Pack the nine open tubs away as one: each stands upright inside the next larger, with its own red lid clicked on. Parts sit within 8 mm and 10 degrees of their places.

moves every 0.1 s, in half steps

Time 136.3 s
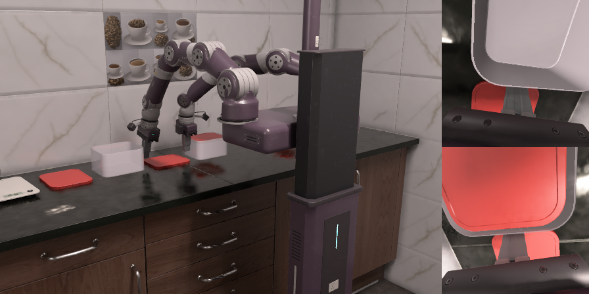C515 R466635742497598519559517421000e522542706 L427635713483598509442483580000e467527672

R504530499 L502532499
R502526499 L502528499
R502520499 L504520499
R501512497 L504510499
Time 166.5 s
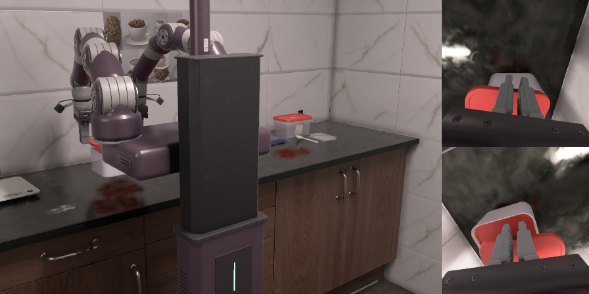C515 R421611705496600504551506414014e463513661 L377611680496600507450492586013e404516622

R486512550501480508500 L539514539504482494500
R485514529501488508500 L532514531504488494500
R484508510501494508500 L526508520504494494500
R483502495
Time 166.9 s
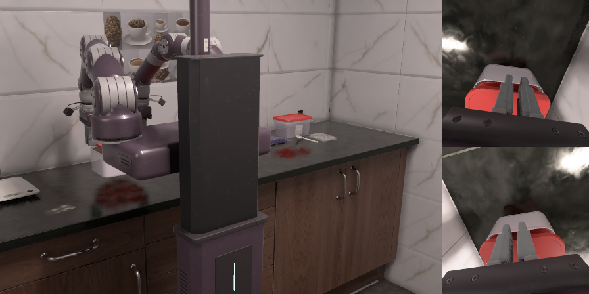C515 R422614715495600505559507420014e464520667 L380614685495600507442491581013e406521625

L518498509
R485496486498498507500
hold
R483496487
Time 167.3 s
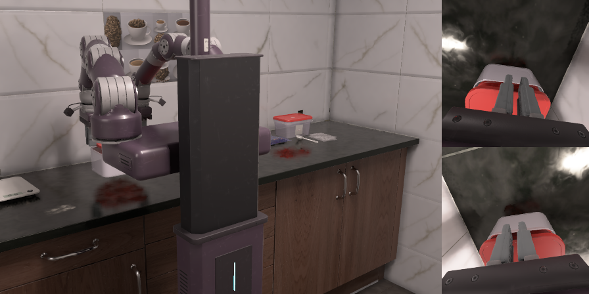C515 R422614715495600505560507420014e464520667 L381614685495600507441491581013e406521625

R483498487 L516498509
R482508485 L513508508
R482520485 L513518506
R483522487 L513522508502500493500
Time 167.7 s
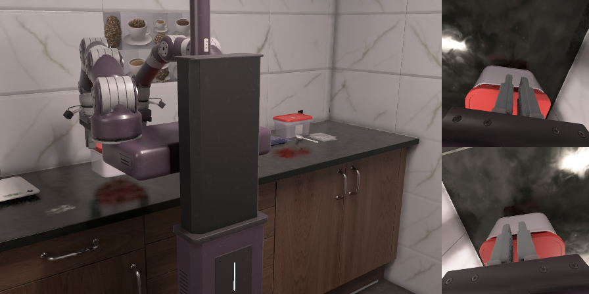C515 R421617715495600505560507420014e463522667 L380617685495600507441492581013e405523625

R483518489 L514518510
R485518488 L516516509504500494500
R485520486 L515518507
R486520486 L515518507
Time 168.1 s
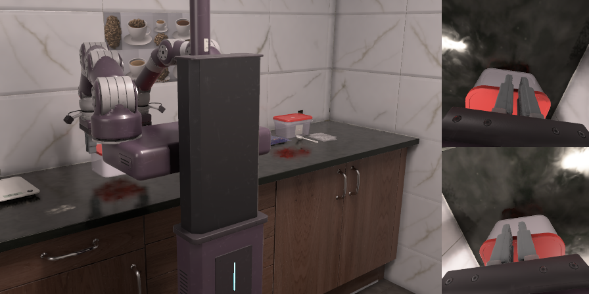C515 R421621715494600505560508420014e462525668 L380621685496600507441492580013e405526626

R485518488 L514516510
R485516486 L514514510
hold
hold
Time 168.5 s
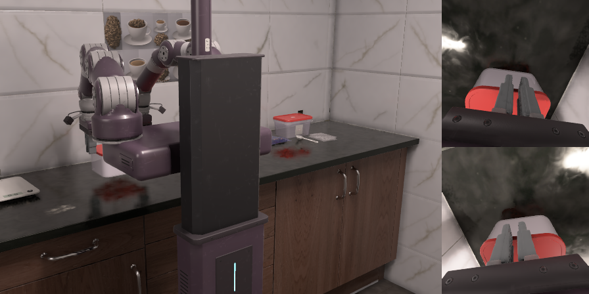C515 R421621715493600506559509420014e462526668 L380622685496600507441492580013e404528626

R488504489496500501500 L513502508501500497500
R491492493 L511490507
R491480493496498501500 L510480505
R490472491 L510472505
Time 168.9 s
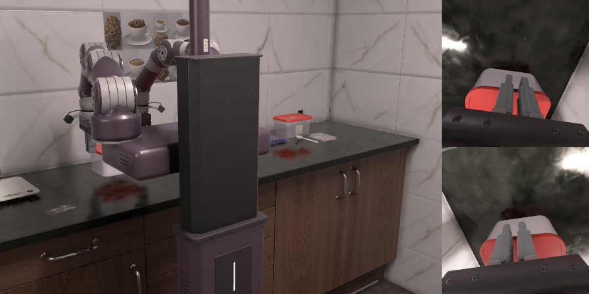C515 R421621716495600505560507420014e462525668 L380621685495600506441492580013e405526626

R493474487 L511474502
R493484487
hold
hold
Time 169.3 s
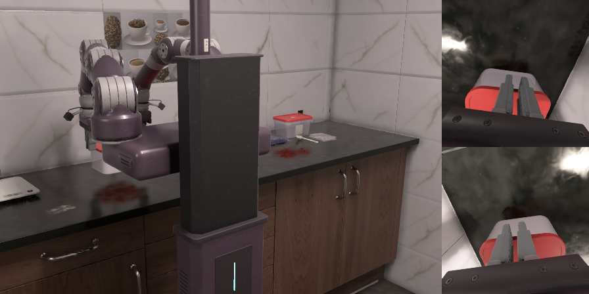C515 R421618715495600505560507420014e463524667 L380618685495600506441492580013e405525626

R491504493499500504500 L506504506502502499500
R494512494 L506510504
R495512493 L508510504
R495506493499502503500 L506504504504500499500
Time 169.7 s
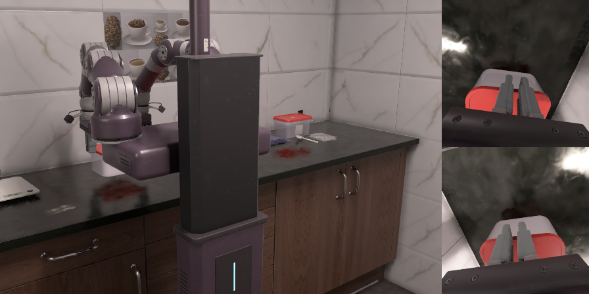C515 R421621716494600506560508420014e462525668 L380621685495600506441492581013e405526626

R499500496501502502500 L503500501503500501500
R502494499502500499500 L499496498
R507494502 L496492495
R510492503 L493490492500500500500
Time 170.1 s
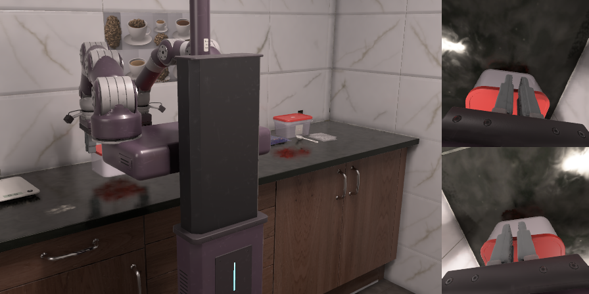C515 R422621716495600507559508420013e462525668 L379621685494600506441491580013e405526626

R509480501 L497480491
R509464495 L500464489
R518450485 L507450478
R530442477500500500540 L513442464500500500540
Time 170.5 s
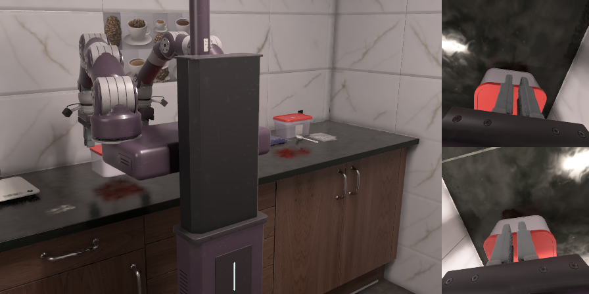C515 R425613715495600507560508420013e465519666 L380613682494600506441491580013e406520624

R547442466500500500540 L518444443500500500540
R561448457500500500540 L523448428500500500540
R562458455500500500540 L525458427500500500540
R556468459499500498533 L522468435497500499540
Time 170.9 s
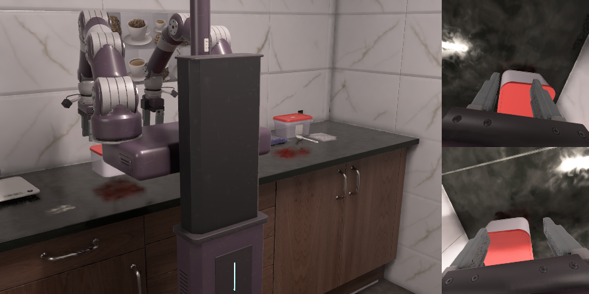C515 R436603707494600508560510420094e473504660 L384603668493599508441490580053e409503615

R544476468 L515478448497500499540
R532484476 L512484462497500499540
R519490487 L507492478497500499533
hold
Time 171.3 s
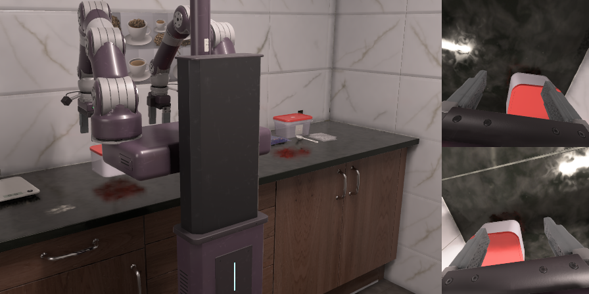C515 R442600703495600507560509420094e477498656 L386601662494600506441491580094e410497610

R501498497 L501498497500500500500
hold
hold
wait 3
R499498496 L499498498
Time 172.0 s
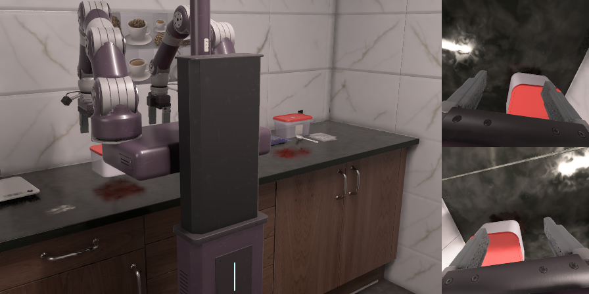C515 R442600703495600507560508420094e477498656 L386601662494600506441491580094e410497610

hold
L499498496
hold
hold
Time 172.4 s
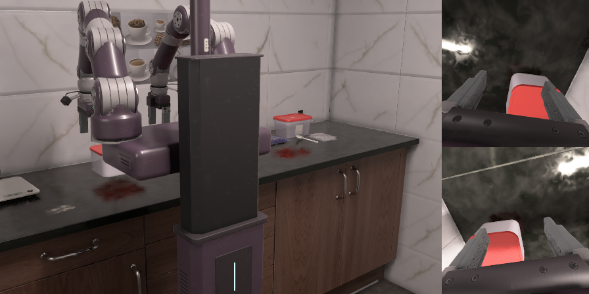C515 R442600703495600507560508420094e477498656 L386601661494600506441491580094e410497610

hold
hold
hold
hold
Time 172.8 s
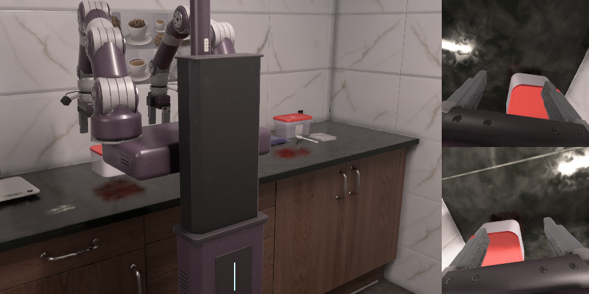C515 R442600703495600507560508420094e477498656 L386601662494600506441491580094e410497610

hold
hold
hold
hold
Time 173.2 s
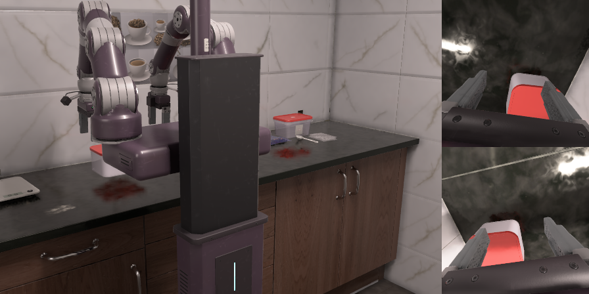C515 R442600703495600507560508420094e477498656 L386601662494600506441491580094e410497610

done
